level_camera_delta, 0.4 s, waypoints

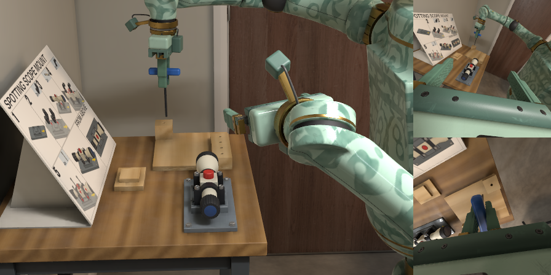R -111 495 1612, -3 100 0, 18 1 98, 15. L 86 339 959, -22 18 96, 96 -10 24, 110. Base. Camera 666, -1 37 93, 100 1 0

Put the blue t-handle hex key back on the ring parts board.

R491510533501476501485 L500500500 B500500500
